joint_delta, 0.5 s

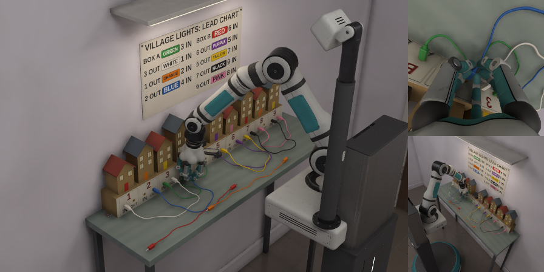R joints -19 27 111 -4 35 -51, 558 163 903, 12 0 -99, 28 96 3, 16, tips 0 -16 147, 16 -5 147, 9 13 147, -8 14 147, -16 -7 147. Torso joints 667. Base. Camera -800 1597 2229, 58 -64 -50, -74 -67 1

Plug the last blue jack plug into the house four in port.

R488476564380359622500t500501500i500500499m499500500r493478490l509521490 B500500500
